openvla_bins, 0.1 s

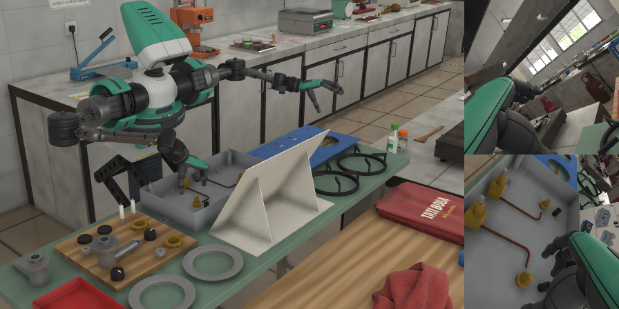R -128 106 1735, 0 92 39, 76 -26 60, 51, tips 15 1 124, 15 91 126, 6 44 74, -10 40 66, -21 39 60. L 393 -214 2126, 69 72 11, -68 58 45, 96, tips 15 12 123, 21 -106 124, 4 -106 125, -13 -107 122, -28 -104 102. Base. Camera 872, 0 -92 -40

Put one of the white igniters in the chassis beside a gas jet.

119 124 123 129 135 132 96 128 132 128 128 123 128 128 128 128 128 128 128 128 128 128 128 128 128 128 128 128 255 128 128 128 128 128 128 128 128 128 128 128 128 128 128 128 128 128 128
